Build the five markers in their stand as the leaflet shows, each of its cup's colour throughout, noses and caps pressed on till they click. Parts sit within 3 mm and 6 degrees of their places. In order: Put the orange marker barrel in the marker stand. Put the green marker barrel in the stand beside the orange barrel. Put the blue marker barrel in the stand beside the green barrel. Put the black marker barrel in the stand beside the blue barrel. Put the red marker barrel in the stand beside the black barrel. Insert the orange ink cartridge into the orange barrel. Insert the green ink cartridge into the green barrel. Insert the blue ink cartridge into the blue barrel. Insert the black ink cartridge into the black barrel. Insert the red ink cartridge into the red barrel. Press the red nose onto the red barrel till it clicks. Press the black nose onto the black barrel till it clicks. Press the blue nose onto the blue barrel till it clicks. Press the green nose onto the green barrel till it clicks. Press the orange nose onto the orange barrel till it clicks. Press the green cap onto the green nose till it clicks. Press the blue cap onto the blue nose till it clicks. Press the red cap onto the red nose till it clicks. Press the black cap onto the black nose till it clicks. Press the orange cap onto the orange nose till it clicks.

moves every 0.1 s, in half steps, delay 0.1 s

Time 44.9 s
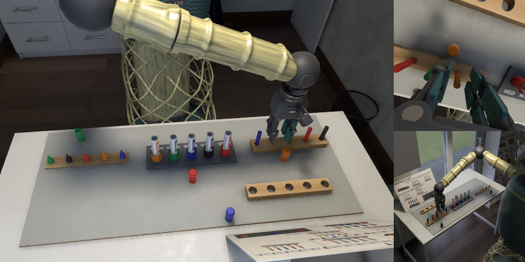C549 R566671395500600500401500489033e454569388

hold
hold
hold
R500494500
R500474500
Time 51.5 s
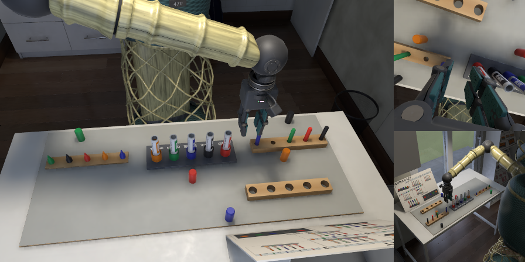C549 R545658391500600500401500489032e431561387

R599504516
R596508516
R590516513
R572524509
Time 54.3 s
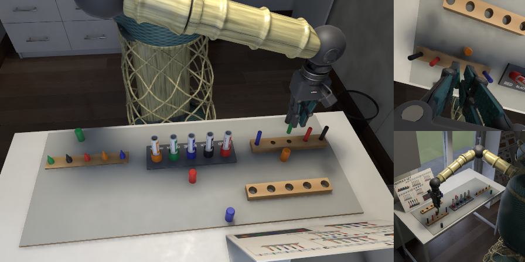C549 R573653395501600499401501489011e457562391

R407470485
R401480484
R398482483
R397484484
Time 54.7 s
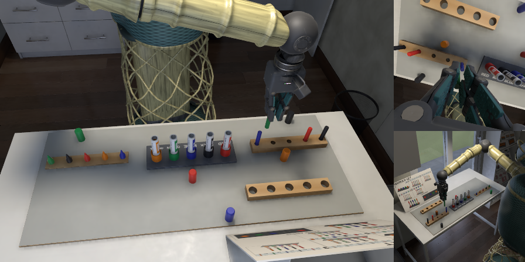C549 R554645392501600500401501489011e436556389

R398484483
R398484483
R398486483
R400486482
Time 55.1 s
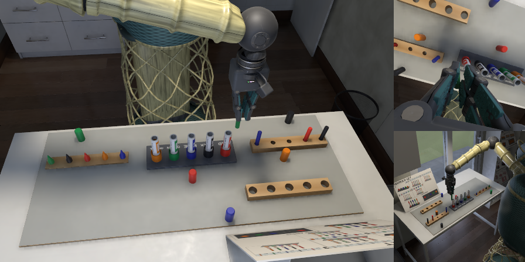C549 R531641388501600500401501489011e414554390

R401484484
R399484485
R399486485
R404494484
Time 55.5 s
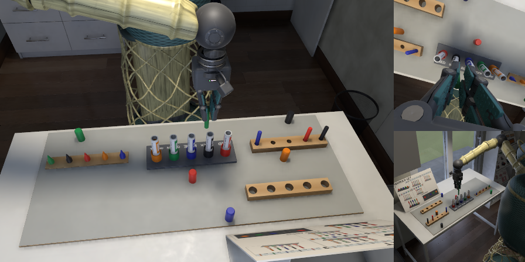C549 R509637385501600500401501489011e391553394

R415502486
R437516489
R462524493
R486518498
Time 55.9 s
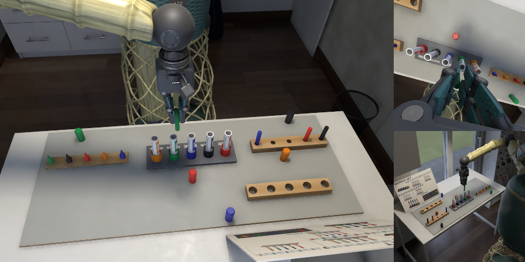C549 R491638382501600500401501489011e374556400

hold
hold
hold
R502510499e499510496
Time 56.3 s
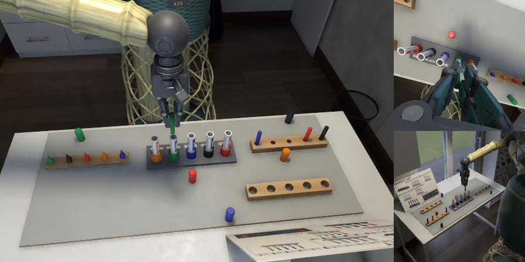C549 R489640381500600500401500489011e372557400

R503520500e502516493
R503526500
R501528502
R501540502
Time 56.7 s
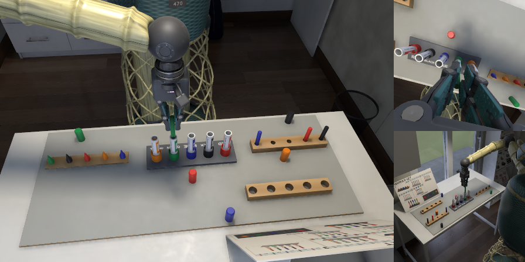C549 R489644381500600500401500489011e373559399

R500554500
R500560500
R500554500
R500536500
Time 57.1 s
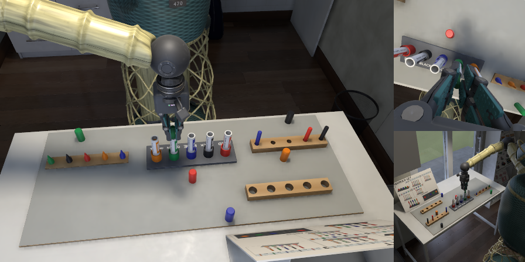C549 R489655381500600500401500489011e374563397

R501520502
hold
hold
R500498500
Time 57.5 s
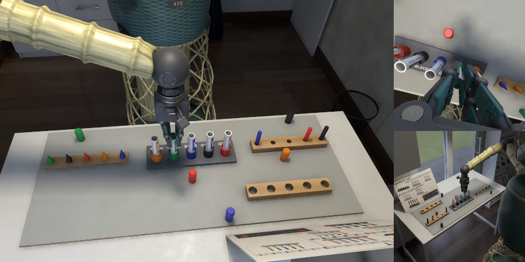C549 R489660381500600500401500489011e375566396

hold
R500500500500500500521
hold
hold
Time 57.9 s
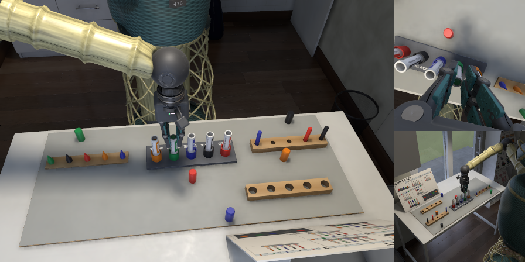C549 R489660381500600500401500489027e375566396

hold
R503496500
R510484503
R519470506
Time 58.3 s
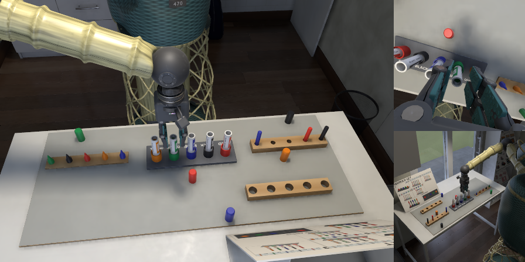C549 R489660381500600500401500489032e375566396

R540470507
R563480511
R582492517e575494474
R593502518e589500472
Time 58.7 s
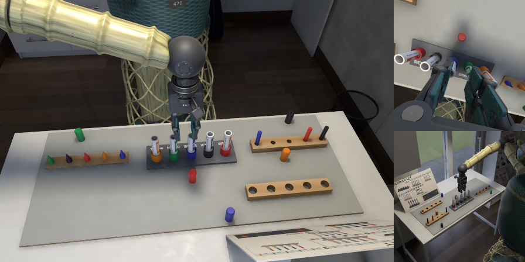C549 R500654383500600500401500489032e383562394

R596508519e594498475
R597508518e596502479
R599508519
R596510519
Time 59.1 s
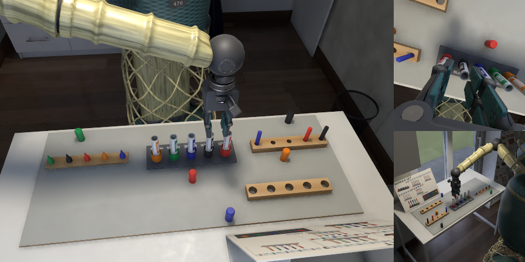C549 R521656387500600500401500489032e403562388

R596510519
R596512519
R589516516
R578524515
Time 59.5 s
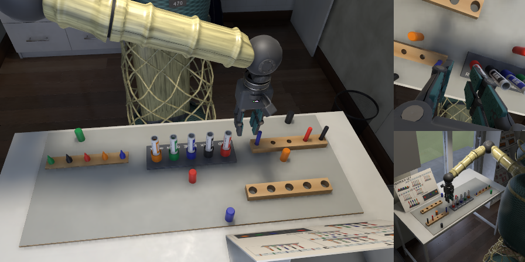C549 R542659391500600500401500489032e425563386

R554530510
R529532506
R511520502
hold
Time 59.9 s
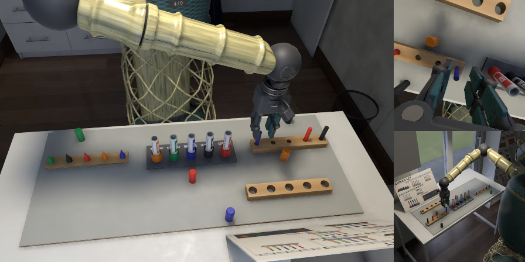C549 R553665393500600500401500489032e439567386

hold
hold
R500518500
R500532500
R500528500
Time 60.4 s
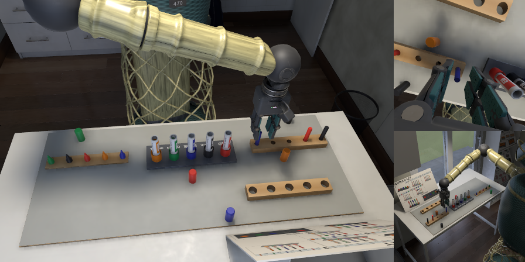C549 R553666393501600500401500489032e439568386

R500512500
hold
R500500500
R500500500500500500468
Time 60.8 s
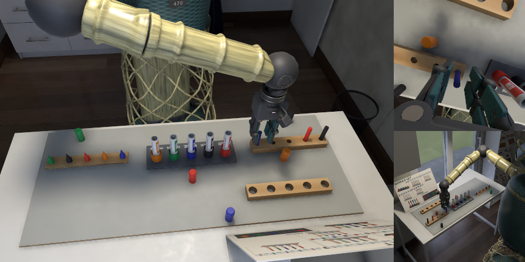C549 R553670393501600500401501489032e440570385

hold
hold
hold
hold
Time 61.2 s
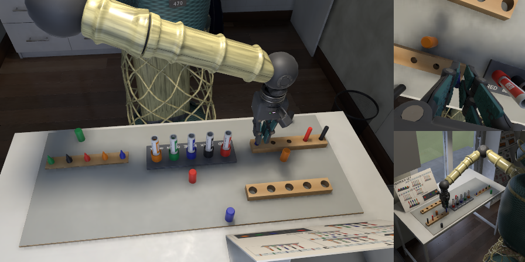C549 R553670393501600500401501489011e440570385

hold
R500488500
R500466500
R497442500
R493424500
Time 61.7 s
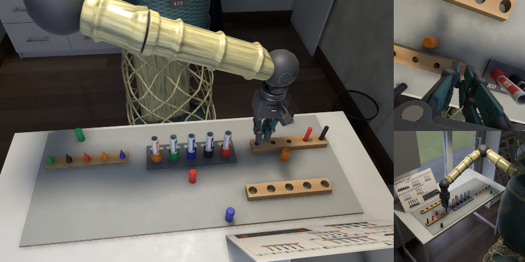C549 R553667393501600500401501489011e439568386

R478418497
R457420492
R436430488
R419448485
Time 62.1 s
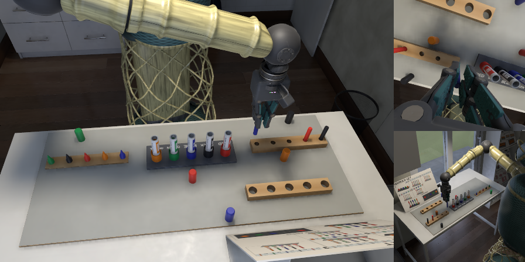C549 R547650392501600500401501489011e431559387

R410464482e406488507
R407472482e403494510
R406476480e403494514
R404478481e406496517
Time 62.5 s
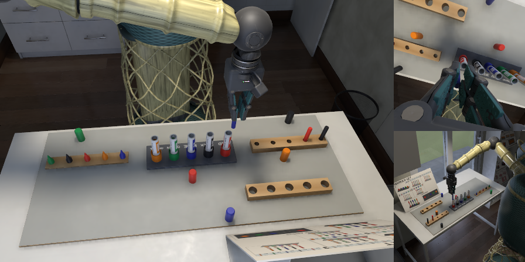C549 R529641388501600500401501489011e411555389

R407482482e410500519
R415490483
R432506486
R456520490
